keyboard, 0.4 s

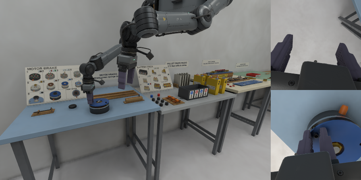R -289 321 757, -1 100 0, -6 0 100, 17. L -41 144 545, -11 99 5, 33 -1 94, 82. Base. Camera 1238, 0 31 95, 100 0 0

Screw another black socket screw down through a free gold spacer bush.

R> q50
